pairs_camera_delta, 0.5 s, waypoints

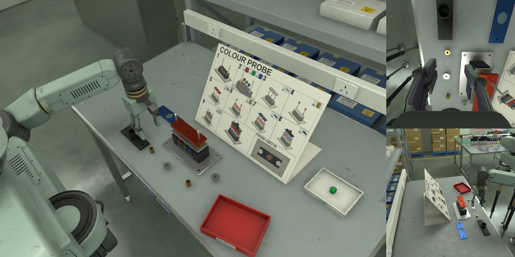R -146 -5 992, 11 69 72, 74 -54 40, 56. Base. Camera 820, -11 -69 -72

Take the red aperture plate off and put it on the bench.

position x=+85 y=-38 z=-46 rotation rx=-0.2 ry=-0.2 rz=+0.0 grip=-1 | base forward=+0 left=+0 turn_left=+0.0
